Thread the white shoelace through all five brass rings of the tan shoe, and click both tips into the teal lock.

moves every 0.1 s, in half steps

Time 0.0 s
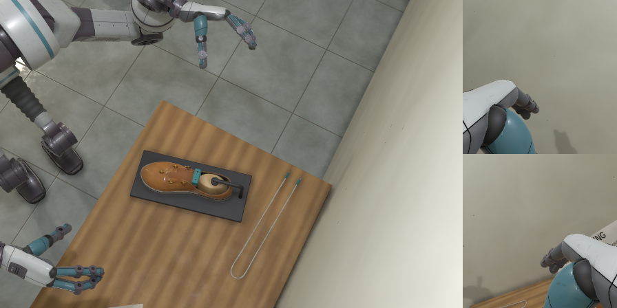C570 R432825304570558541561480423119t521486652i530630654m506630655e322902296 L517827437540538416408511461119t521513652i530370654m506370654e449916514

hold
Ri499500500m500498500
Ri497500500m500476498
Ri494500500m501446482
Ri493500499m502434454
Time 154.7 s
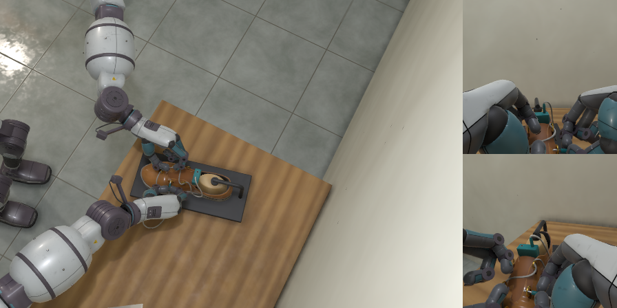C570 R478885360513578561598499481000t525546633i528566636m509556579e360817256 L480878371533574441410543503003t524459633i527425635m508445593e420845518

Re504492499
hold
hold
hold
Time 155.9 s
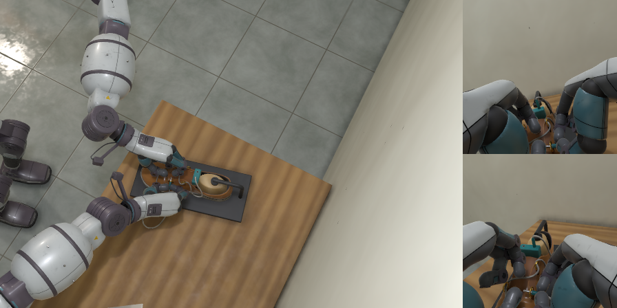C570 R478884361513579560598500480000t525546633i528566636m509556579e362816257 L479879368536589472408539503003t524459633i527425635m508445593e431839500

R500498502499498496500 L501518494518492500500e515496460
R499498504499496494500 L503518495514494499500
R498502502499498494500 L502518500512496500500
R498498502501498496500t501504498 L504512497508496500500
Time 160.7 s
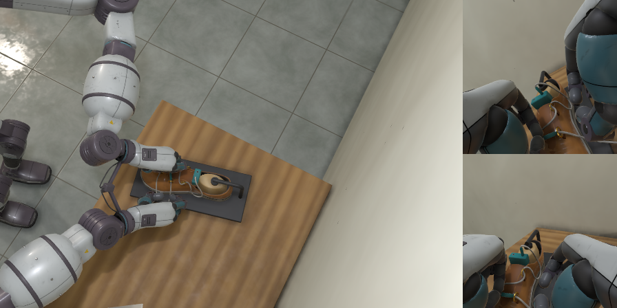C570 R476878353515578560598495482003t524541634i527575635m509555593e355812252 L478880373526596513404526498000t524452633i528435636m509444578e438834481

R500500502
R499498506498502500500 L501496504499504496500
R498494513496506499500 L502492508496508493500
R496490519494508499500 L503488514492510489500
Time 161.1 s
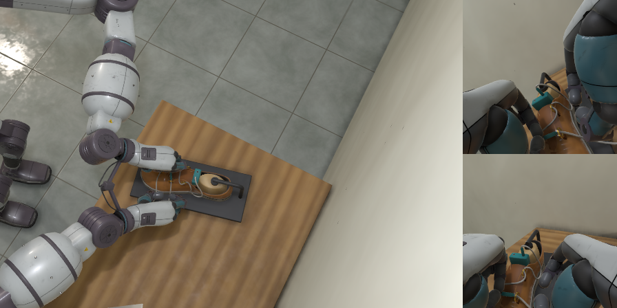C570 R476878353517579559598494480003t524541634i527575635m509555593e355813253 L479880373528595512404528500000t524452633i528435636m509444578e438833483

R496488521493510497500 L504488518488512492500
R496486523493510497500 L508490529487512494500
R496486521493510497500 L509490535485514497500i501503498e484490574
R496486523493510497500 L506492529481516496500
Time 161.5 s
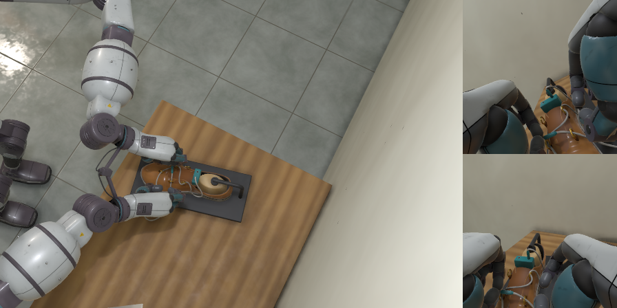C570 R475875357522581554596492474003t524541634i527575635m509555593e356816254 L480877378533594501406533505000t524452633i528435636m509444578e435833494

R496486521493512497500 L502492520476518494500
R496488523493512497500 L498496511472520493500t501495497i501504498
R496486523493510497500e523502512 L495496507470522492500t501494496i501505497
R496488523491510498500 L495496507468522492500t501493496i501506497
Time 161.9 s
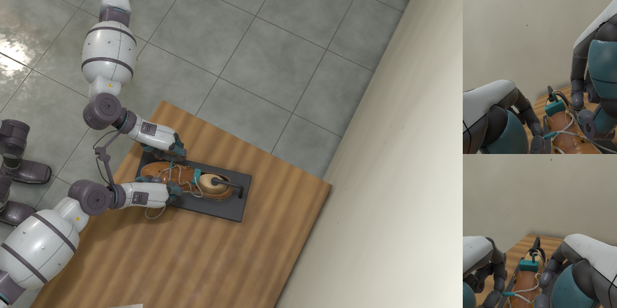C570 R475872362528583549594488467003t524541634i527575635m509555593e360818256 L480876379536591481408539511000t525452633i529435636m509444578e430834509

R498486521491510498500 L495496505470522492500t501492495i501507496e463512571
R499488525494508499500 L496492503474518493500t501491495i501508496
R501492524496506499500 L495492497479516496500
R502496522498504498500 L496490493t501492496i500506497
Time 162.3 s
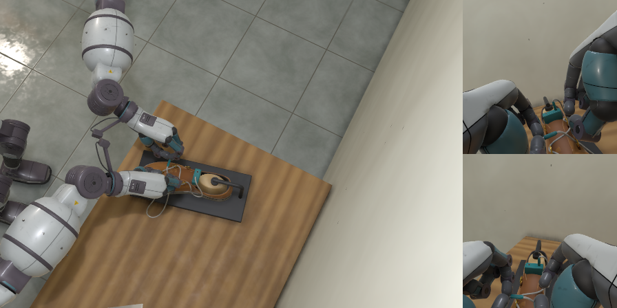C570 R475870366531584543591485462003t524541634i527575635m509555593e364818259 L479874379536585461412545515000t525452633i529435636m509444578e424836520

R504500520 L498490490494504499500t501491495i500507496
R503500514 L498492492t502492496i501506497
Lt502495497i501504498
Lt501496498i500503499
